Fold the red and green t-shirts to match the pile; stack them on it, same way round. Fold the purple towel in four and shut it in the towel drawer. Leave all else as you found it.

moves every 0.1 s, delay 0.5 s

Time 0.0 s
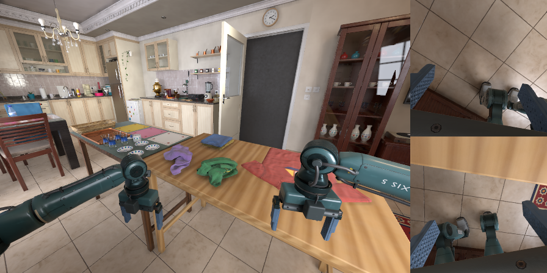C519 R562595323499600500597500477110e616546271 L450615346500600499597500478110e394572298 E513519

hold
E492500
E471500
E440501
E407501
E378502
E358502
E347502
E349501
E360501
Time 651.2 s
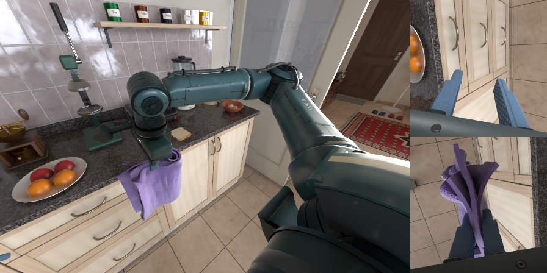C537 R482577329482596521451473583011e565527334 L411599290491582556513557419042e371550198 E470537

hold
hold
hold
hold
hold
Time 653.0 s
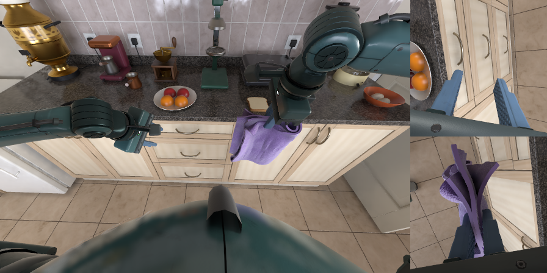C548 R543573324497596527507473596011e614523281 L462595331525582551465557426042e378546279 E505548

B512472432
B512471429
B512469424
B513468421
B514466418
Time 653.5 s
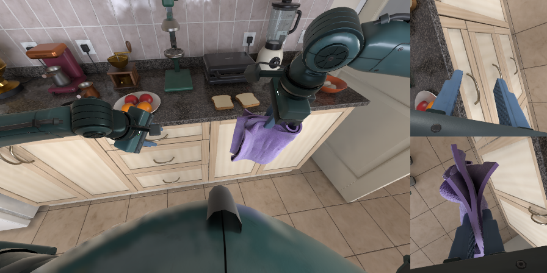C548 R543573324497596527507473596011e615523281 L462595331525582551465557426042e378546279 E505548

B514466417
B514465414
B514464413
B514464413
B514464412
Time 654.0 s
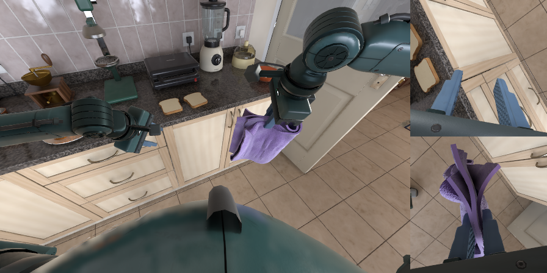C548 R543573324497596527507473596011e614523281 L462595331525582551465557426042e378546279 E505548

B514464412
B514465414
B513466416
B513466418
B513467420
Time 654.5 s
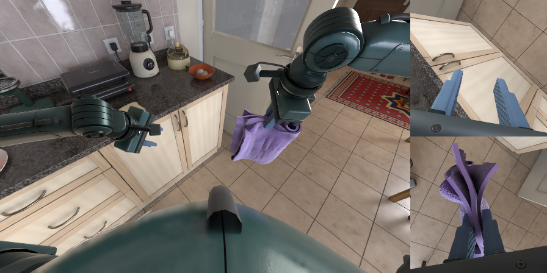C548 R543573324497596527507473596011e610523283 L462595331525582551465557426042e374546273 E505548

B513469423
B512470426
B512471429
B511474435
B511476439
